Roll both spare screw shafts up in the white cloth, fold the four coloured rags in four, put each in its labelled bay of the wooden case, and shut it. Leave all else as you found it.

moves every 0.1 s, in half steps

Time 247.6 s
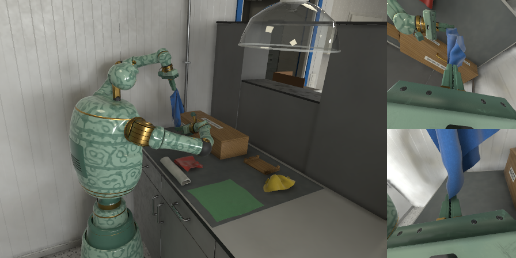C520 R478649659424529558560501580002e517634555 L472590669530594516426512566001e389561676

R516460466486514484500e534440456 L496500504500496498500
R518452462484516482500 L494500506500494500500
R520450464482518480500 L494500508498494500500
R520448464482520480500 L494500508498494498500
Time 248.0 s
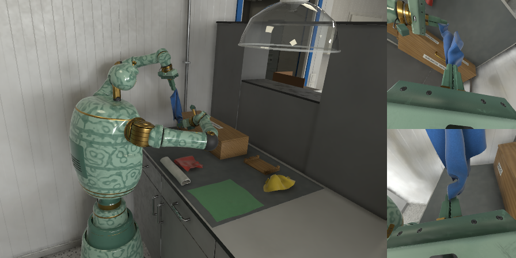C520 R482639652436545562570501571002e523620545 L471590670530594517423513563001e388561676

R516450468482518480500 L492500510500494498500
R514450472482518480500 L492500510500494498500
R512452476482518480500 L492502512498492498500
R512452476482518478500 L490502514496490498500
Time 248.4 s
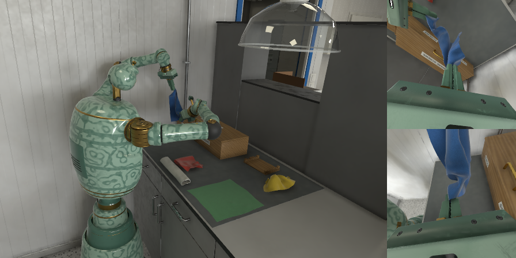C520 R485630646450559563578499562002e524604540 L470590672530594517421515559001e386562677

R512452478482518478500 L488500516496490498500
R512452480482518478500 L488500518498492498500
R510452480482516478500 L488502520498490500500
R510452482482516478500 L488502520496490500500
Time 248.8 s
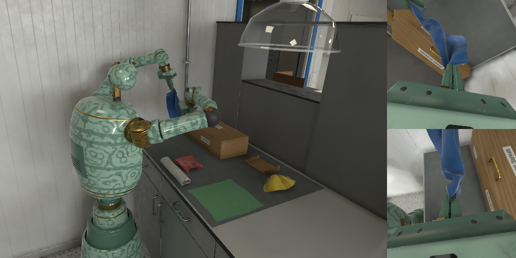C520 R488618641471575559586493551002e521588539 L468591677530594517416517552001e384563679

R508452484482518478500 L488502518496490498500
R506450488482516478500 L488502518498490498500
R504450490484514476500 L488502516498490498500
R504450492482510476500 L490504514496488498500
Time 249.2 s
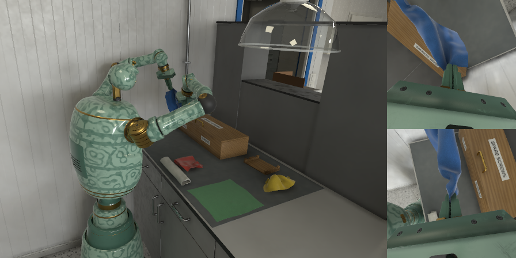C520 R489609638488585552589486543002e515574542 L466591680530594517413519546001e381564681

R504448494482508474500 L492506514496486498500
R502448496482506472500 L492506514496486498500
R502448496482504472500 L492506512496488496500
R500452498484504478500 L492504508496488496500
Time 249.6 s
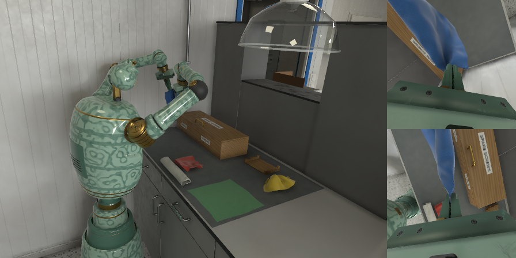C520 R490597637510592539587473541002e505560547 L464593684530594517409523536001e380565682

R498458498488504480500 L494504506498490498500
R500470498490504484500 L496504504498492500500
R500480500494502490500 L498502504
R500490500
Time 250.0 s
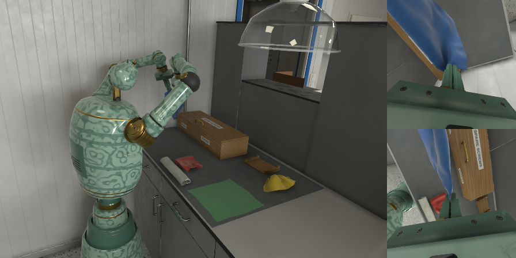C520 R490591637521593531585467541002e497554551 L463594685530594517408524530001e379566683

R500496500500500498500 L500500500500498500500
hold
hold
hold
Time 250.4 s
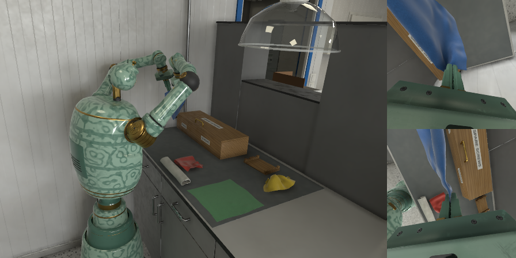C520 R490590637522593531585466541002e496553551 L463594685530594517407524529001e379566683

hold
L500498498500500500519
hold
hold
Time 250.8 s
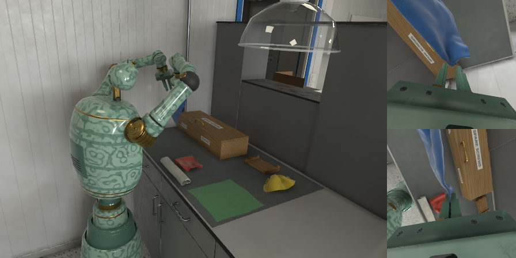C520 R490590637522593531585466541002e496553551 L463594685530594517407524529020e379566683

hold
L498500500500500498520
hold
hold
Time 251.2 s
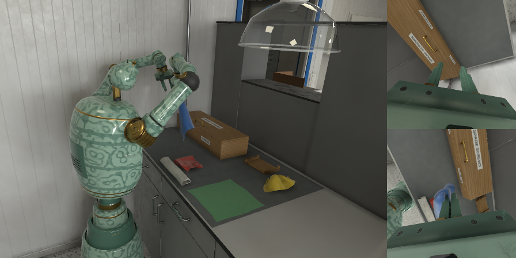C520 R490590637522593531585466541002e496553551 L463594685530594517408524529040e378566683

hold
hold
hold
hold
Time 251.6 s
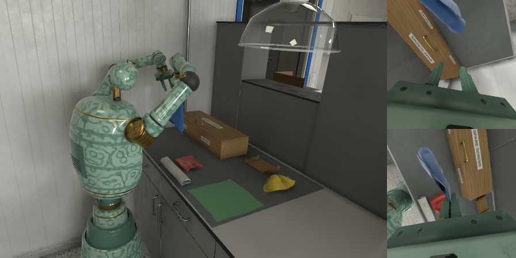C520 R490590637522593531585466541002e496553551 L463594685530594517408524529040e378566683

hold
hold
hold
hold
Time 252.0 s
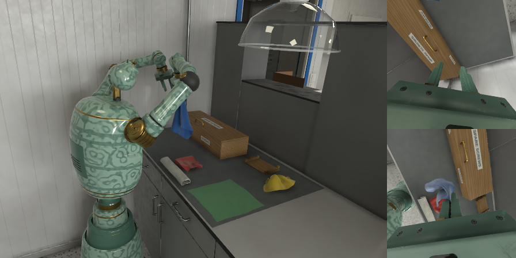C520 R490590637522593531585466541002e496553551 L463594685530594517408524529040e378566683

hold
hold
hold
hold
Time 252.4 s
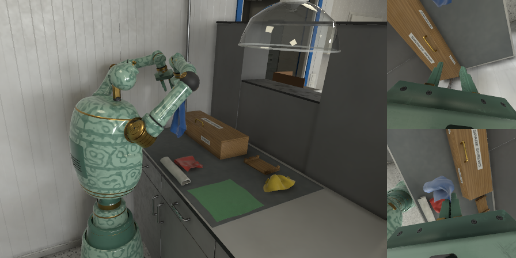C520 R490590637522593531585466541002e496553551 L463594685530594517408524529040e378566683

hold
hold
hold
hold
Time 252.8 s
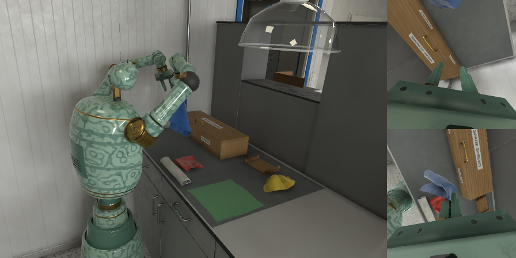C520 R490590637522593531585466541002e496553551 L463594685530594517408524529040e378566683

hold
hold
hold
hold
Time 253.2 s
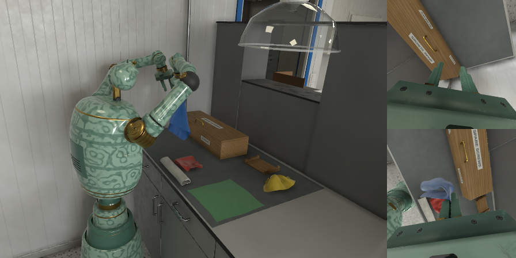C520 R490590637522593531585466541002e496553551 L463594685530594517408524529040e378566683

hold
hold
hold
hold
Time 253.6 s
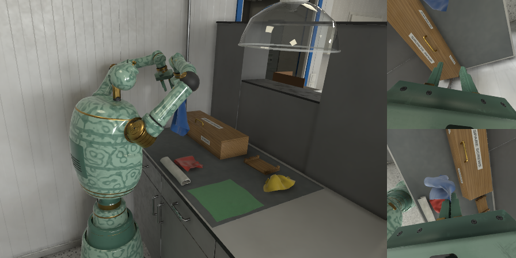C520 R490590637522593531585466541002e496553551 L463594685530594517408524529040e378566683

hold
hold
hold
hold
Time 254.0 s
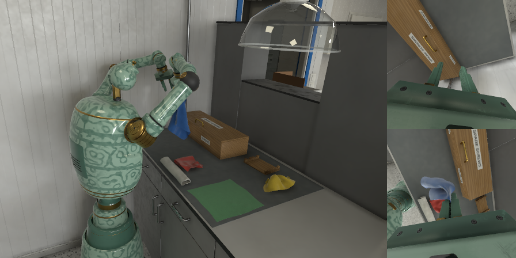C520 R490590637522593531585466541002e496553551 L463594685530594517408524529040e378566683

hold
hold
hold
hold
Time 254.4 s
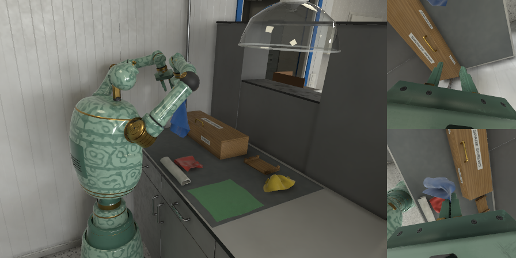C520 R490590637522593531585466541002e496553551 L463594685530594517408524529040e378566683

hold
hold
hold
hold
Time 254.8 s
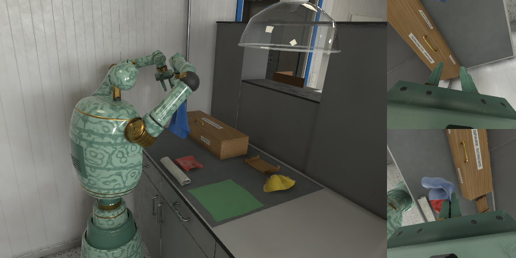C520 R490590637522593531585466541002e496553551 L463594685530594517408524529040e378566683

hold
hold
R500500498500504500500 L500502498496500500500
R500500498502510502500 L502506498492498500500
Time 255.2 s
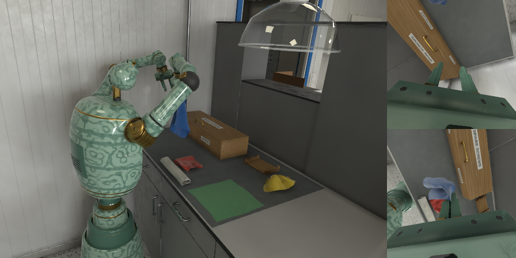C520 R490590637522593531585467540002e496553551 L463594685530594516408525529040e379567683

R500498498504514504500 L502510498488494500500
R500498498504516506500 L504514498484492498500
R502498496504520506500 L504516496480492498500
R502498496504522508500e496496494 L504518496480492498500
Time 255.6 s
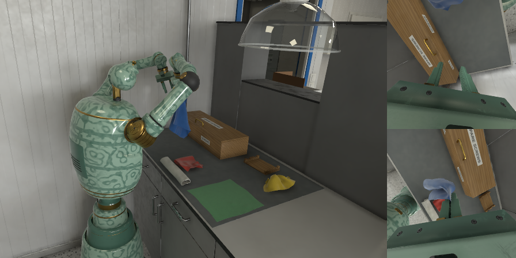C520 R490590637522593531591469528002e496553551 L464597685530595507406528521040e379570685

R500498496506522508500 L504516496480490498500
R500498496506522506500 L506516496480490498500
R500498496506522506500 L506516494480492498500
R502498496504524508500 L504516494478492498500
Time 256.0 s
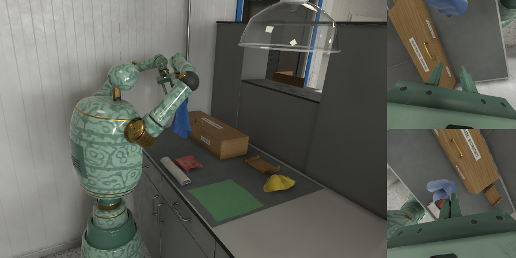C520 R491590636522593531595473514002e496553550 L465600684531595496406531511040e380574687

R502498498504522508500 L504516494478492498500
R500500498506522506500 L504516494480490498503
R500500496506522506500 L504516494480490498500
R500498496506522508500 L506514492480492498500
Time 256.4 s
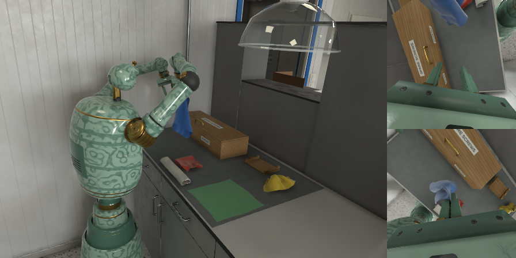C520 R491590636522593531597478496002e496553550 L466604683533593484406533500043e380579690

R502498496504522508500 L506514494480492498500
R502498496504522508500 L504514492478490498500
R500498498506524508500 L504514492478490498500
R500498496506524506500 L504514492480492498500
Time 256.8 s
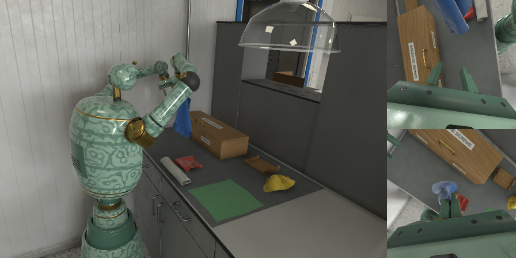C520 R491589635521593531597485479002e497553549 L467607681535589471406533488043e380584692

R502498496504522506500 L504514492480492498500
R502498496504522508500 L504512492480492498500
R500500498506522508500 L502512492480492498500
R500498498506522506500 L502514490478492498500
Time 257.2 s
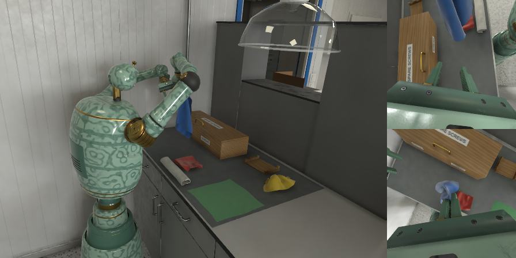C520 R492589635521593531592492461002e497553549 L469611680539583460408531476043e379589693

R500498496506522506500 L504514490480494500500
R500498496506522508500 L504512490480496500500
R502500496504522508500 L504512488480498500500
R502500498504522508500 L502512488482498500500
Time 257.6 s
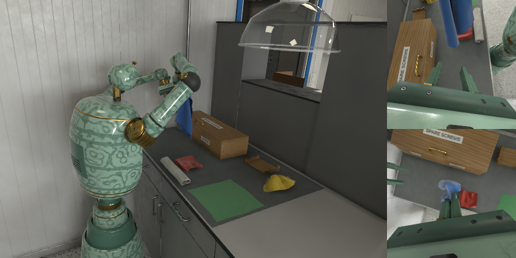C520 R492589634521593531585498448002e497553548 L469613678540577450409527469043e379594695

R500498498506524506500 L502512488482496500500
R500498496506522506500 L504512488482496500500
R500498496504522506500 L504512486480498500500
R502498498504522508500 L504510486480498498500
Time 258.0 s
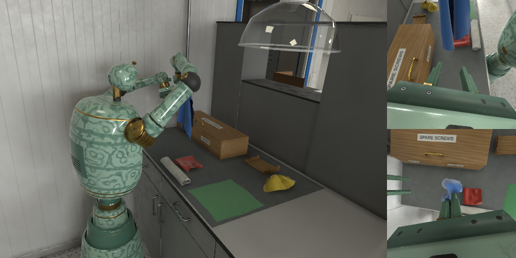C520 R492589633522593531574505433002e497553548 L470617675541568440410521463043e379599696

R500498498506522508500 L504510486482498498500
R500498496506522508500 L504512484482498500500
R500498496504522508500 L504510482480498500500
R502500498504522508500 L504510484480498500500
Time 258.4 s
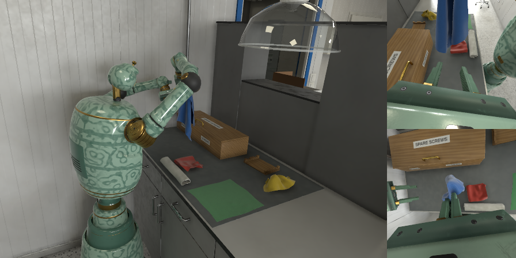C520 R493589633521593531563511423002e498554548 L471619672542560432410517459043e379604696

R500500498506524506500 L504510486482496500500
R500498498506524506500 L504510484482496500500
R500498496506522506500 L504508482482498500500
R500498496504522508500 L504510482480498500500
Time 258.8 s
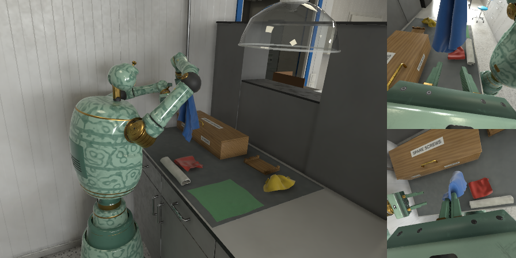C520 R493589633522593531548517414002e498554547 L472621669544551426411510455043e379609697

R502498498504522508500 L506510482480498500500
R500498498506522508500 L504510482482498500500
R500500498506520506500 L502508482484498500500
R500500498504516504500 L502506486486496500500
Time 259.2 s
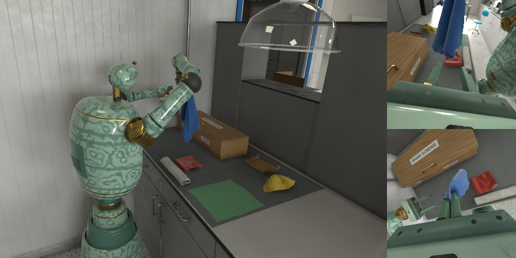C520 R493589633521593531532523408002e499554547 L473624665544540420412504453043e378615697

R500498498502512504500 L502504490490498500500
R500498498502508502500 L500502494492500498500
L500500496
hold
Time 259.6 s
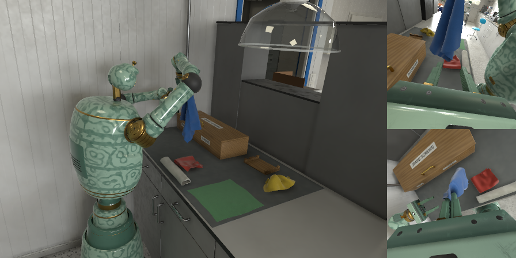C520 R494589632522593531524526406002e499554547 L474624663546534418412500452043e378617696

hold
hold
L500500498
hold
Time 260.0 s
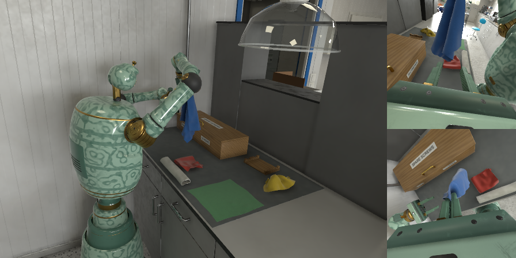C520 R494589632522592531525526406002e499554547 L474624663546534418412501452043e378617696

hold
hold
hold
hold
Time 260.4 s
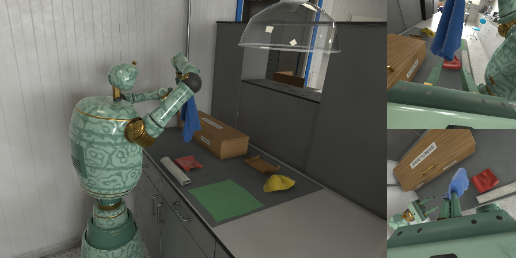C520 R493589632522592531525526407002e499554547 L474624663546534418412501452043e378617696

hold
hold
hold
hold
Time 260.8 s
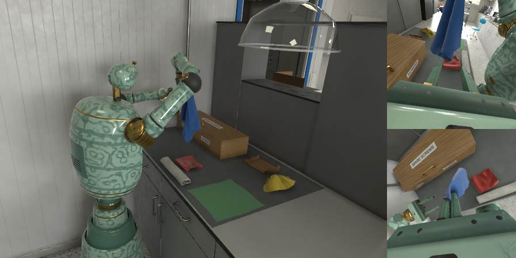C520 R493589632522593531525525407002e499554547 L474624663546534418412501452043e378617696

hold
hold
hold
hold
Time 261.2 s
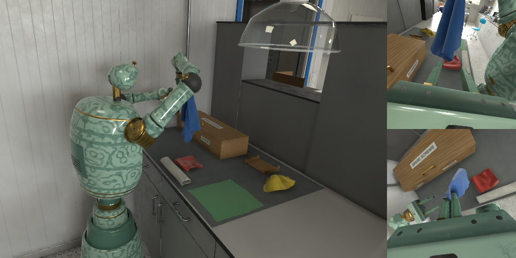C520 R493589632522593531525526407002e499554547 L474624663546534418412501452043e378617696

hold
hold
hold
hold
hold
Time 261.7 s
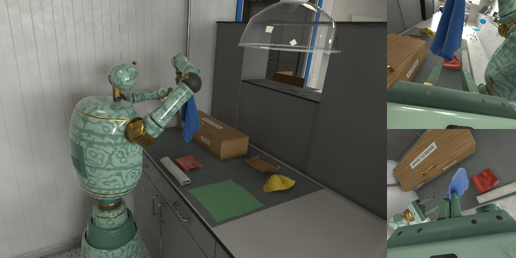C520 R493589632522593531525526407002e499554547 L474624663546534418412501452043e378617696

hold
hold
hold
hold
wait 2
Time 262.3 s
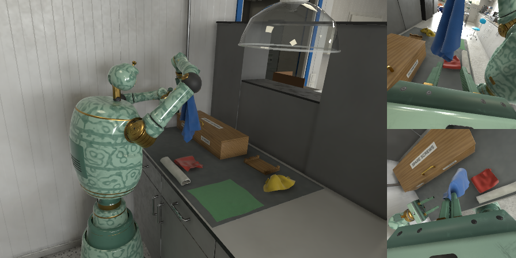C520 R493589632522593531525526407002e499554547 L474624663546534418412501452043e378617696

hold
hold
hold
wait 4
R498498500500502502500
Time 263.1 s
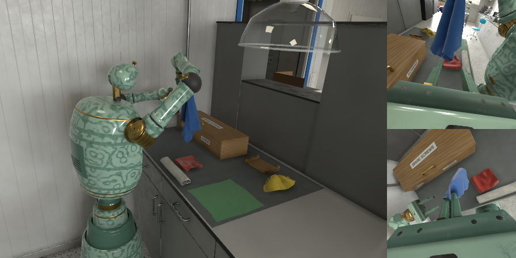C520 R493589632522593531525526407002e499554547 L474624663546534418412501452043e378617696

R498498500500504502500 L500498498500496500500
R500500498500506500500 L500498494500494500500
R500500498500510498500 L500496492500492500500
R500498498500512500500 L502496488500492500500
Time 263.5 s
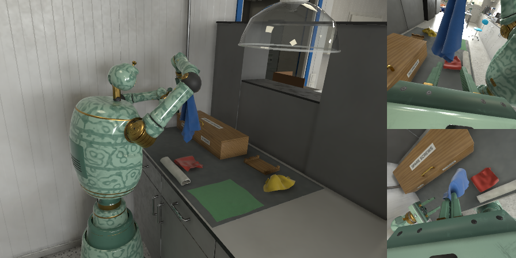C520 R493589632523593530520526405002e498554547 L474624662549534419414500448043e376617697

R500498500500514500500 L504496488500490500500
R500500500500516500500 L504498488500488500500
R500500498500516500500 L502498486500486500500
R498498498500516500500 L502496486498488500500
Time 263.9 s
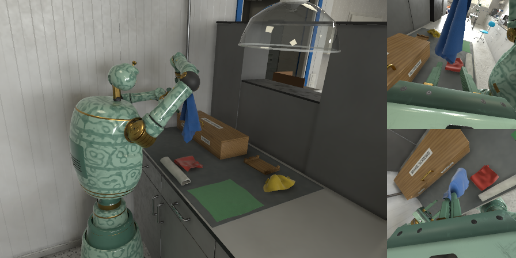C520 R494589632526593527510525404002e496553549 L475624659555534424419500441043e373618697

R500498498500516498500 L502496488498488500500
R500498500500516498500 L504496488500488498500
R500498500500516500500 L504498486500488498500
R500498498500516500500 L502496486500486500500
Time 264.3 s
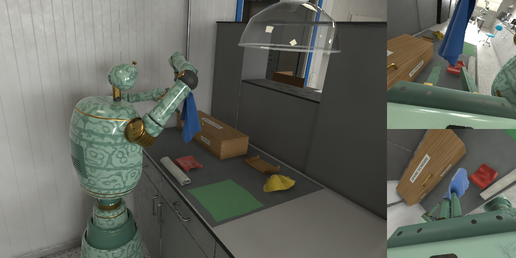C520 R494589633529593524498525403002e494552550 L476623657562533429425500434043e370618697

R500500498500514500500 L502496488500486500500
R498500498500516500500 L502496486500488500500
R498498500500516500500 L502498486500488500500
R500498500500516500500 L502496488500488498500
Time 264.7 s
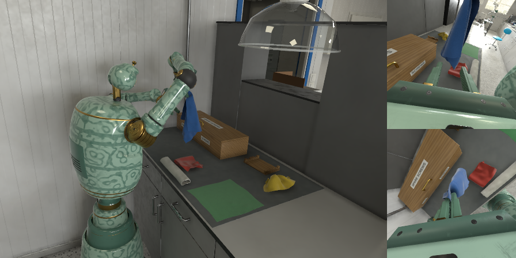C520 R494589632532593520487525404002e492551552 L476623654569533435432500427043e368617697

R500498498500516500500 L502496488500488498500
R500500498500516500500 L502496486498488500500
R500500498500516498500 L504496486498488500500
R500498498500514498500 L502498488500488500500
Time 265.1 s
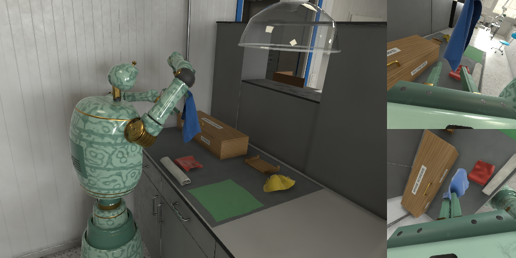C520 R494589632534593516476525406002e491550554 L477622651575532442438500421043e366615697

R498498498500516500500 L502496488500488500500
R498498498500516500500 L502496488500488500497
R498500500500516500500 L502496488500488500500
R500500500500516500500 L502496486500488498500
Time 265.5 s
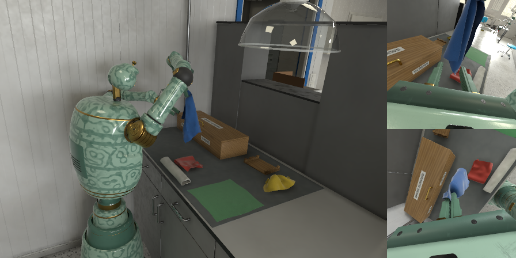C520 R494589632536593512465525410002e489549555 L478622649580532449446500416040e365611698

R500500498500516500500 L502496486500488498500e496468500
R498498498500516500500 L502496486500488500500e502462498
R498498498500514500500 L502496488500488500500e502464498
R500498498500514500500 L502496488498488500500e502468498
